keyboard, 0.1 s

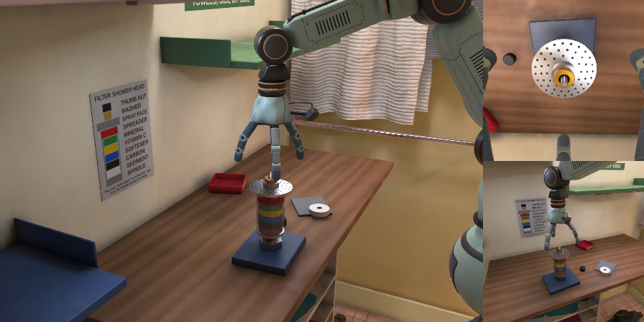R 63 363 1012, 0 100 -1, -83 0 -55, 142, tips 0 -82 147, 70 41 147, -71 41 147. Base. Camera 599, 0 34 94, 100 1 0

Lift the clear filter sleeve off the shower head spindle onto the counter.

> f10 s1 x18
